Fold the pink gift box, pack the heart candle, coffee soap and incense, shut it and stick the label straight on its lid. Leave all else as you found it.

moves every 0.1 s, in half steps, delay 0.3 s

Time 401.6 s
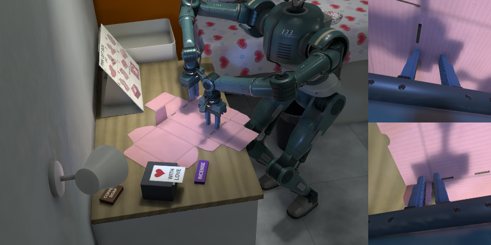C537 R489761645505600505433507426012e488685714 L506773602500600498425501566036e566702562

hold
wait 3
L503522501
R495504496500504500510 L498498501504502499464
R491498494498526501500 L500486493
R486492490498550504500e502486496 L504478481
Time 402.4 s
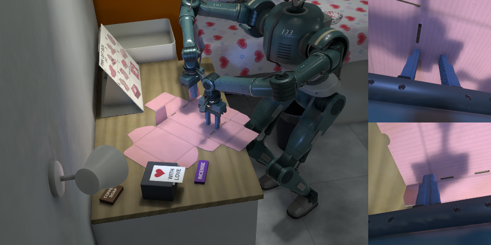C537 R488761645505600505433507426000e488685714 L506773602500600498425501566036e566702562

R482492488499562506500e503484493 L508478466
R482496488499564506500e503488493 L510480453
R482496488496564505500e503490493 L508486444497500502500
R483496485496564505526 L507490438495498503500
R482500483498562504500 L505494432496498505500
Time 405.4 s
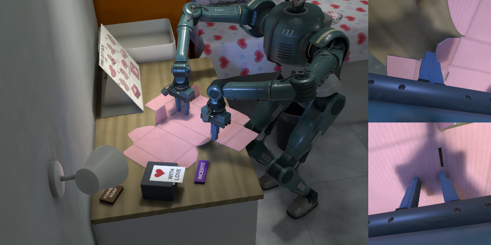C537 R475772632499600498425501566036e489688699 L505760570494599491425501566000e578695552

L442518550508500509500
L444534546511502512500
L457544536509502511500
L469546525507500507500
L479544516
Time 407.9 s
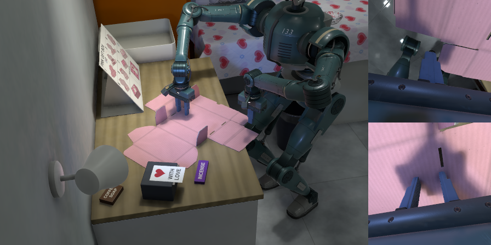C537 R475772632500600498425501566036e489688699 L546773603499600500425500566000e590700545

L485498510
L490490507
L491482504502500499500
L488470508
L483462511
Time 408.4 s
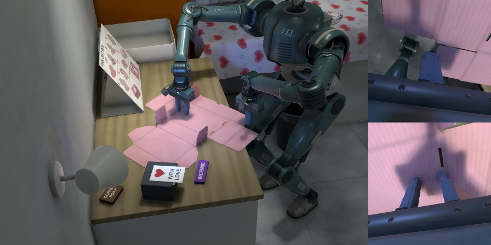C537 R475772632500600499425501566036e489688699 L544774605500600499425501566000e587700547

L478456517e485470510
L469458523
L462464530
L455472537
L446488545504500502500
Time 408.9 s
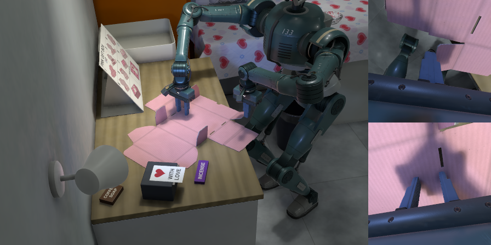C537 R475772632500600498425501566036e489688699 L541764607501600499425501566000e585696548

L443498548506500506500
L442516550508500509500
L444532546511500512500
L457544536511500509500
L469546525507500507500
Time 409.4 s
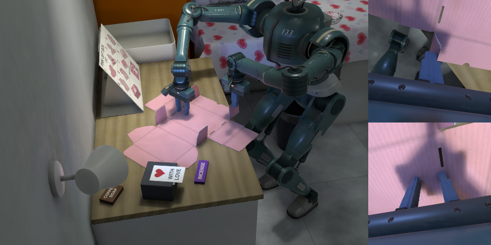C537 R475772632500600498425501566036e489688699 L527760620497600503425496566000e571694557

L479542516
L487536509
L494524502502500499500
hold
hold
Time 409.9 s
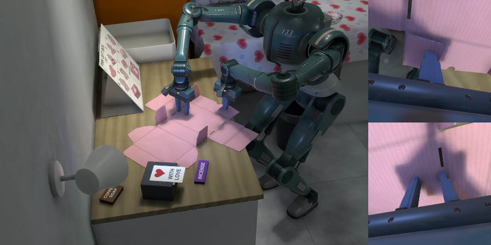C537 R475772632500600498425501566036e489688699 L520770626491599508426488566000e567702561

hold
hold
L496502498
L493504497
hold
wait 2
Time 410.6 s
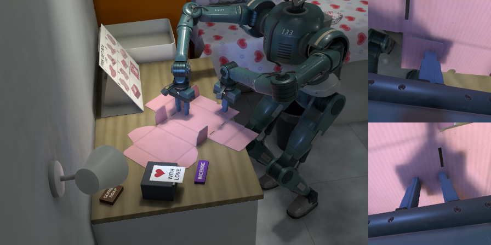C537 R475772632500600498425501566036e489688699 L520771626491599508426488566000e567702561

L522486493497516502500
L548470492492534506500
L563468504487548509500e514460488
L564476520483556511500e499460506
L547486527482560509500
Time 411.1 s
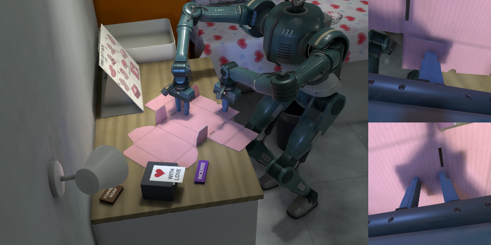C537 R475772632500600498425501566036e489688699 L523769625490599507432488572000e569700559

L524498525480560506500
L501504519477560505500
L489508512476560504540
L482508505475562502540
L481510501474562500540
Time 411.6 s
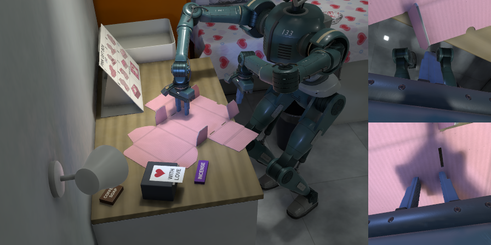C537 R475772632500600498425501566036e489688699 L535764631483599497479500598000e565692564

L481514493472560497538e479476533
L482516483468558495500
L483518478467560493500
L483518478470556494500
L488512486481534496500
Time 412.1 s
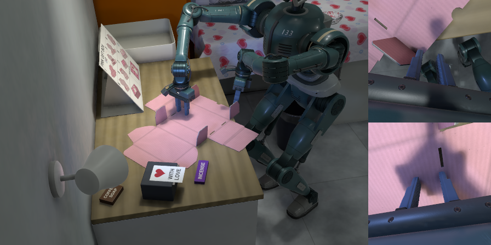C537 R475772632500600498425501566036e489688699 L532766631479596484530522593030e559688571

L494506494
hold
hold
L494522492
L490540485
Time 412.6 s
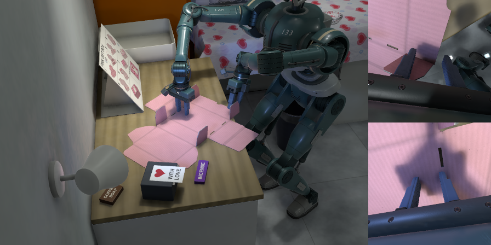C537 R475772632500600498425501566036e489688699 L529769627475593471562538569050e556685577

L485534481
L483512482
L486490486503500498500
L488476489505500497500
L484466487507500493500
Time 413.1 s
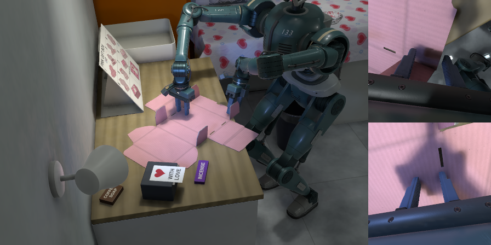C537 R475772632500600498425501566036e489688699 L527774624475593471562538569050e557689575

L480464484512500489500
L475464481516500487500
L472468476516500487500
L466478470517498486500
L463488467519498485465
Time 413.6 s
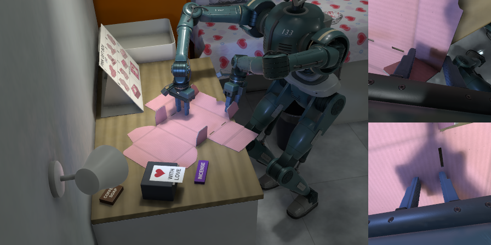C537 R475772631499600498426501567036e489688699 L526767622483596480565527571051e562685568

L466494470523500480500
L471496474525500476460
L482500483518500483461
hold
L495504496
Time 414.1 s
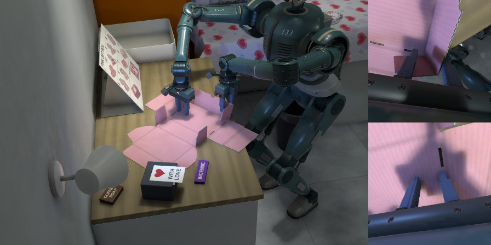C537 R475772631500600498426501567036e489688699 L520762616499600499567501574034e568690561

hold
L490504492500498500500
hold
hold
R501522504
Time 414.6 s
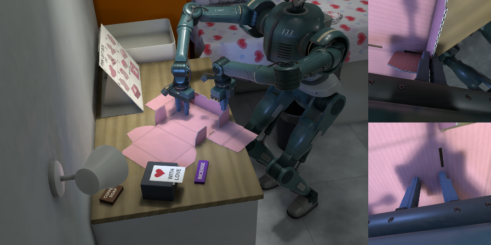C537 R475772631500600498426501567036e489688699 L519761615504600504567494574003e568691561

R496498498504498499480
R483476492503500501500
R471450488
R470426498500490500500
R471414510500476500540 L502506499
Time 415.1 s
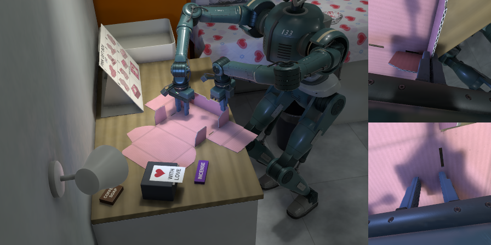C537 R474772631500600500426500567031e489688698 L518761614503600504567495574003e568690561

R471428514500462500540 L500506493502506496500
R471452507502450499540 L497506485502512496500
R471478500502442499540 L495506482502516496500
R472492494500438500540 L495506482502518496500e506502494
R471500493500438500540 L498506482502518496500e506504494
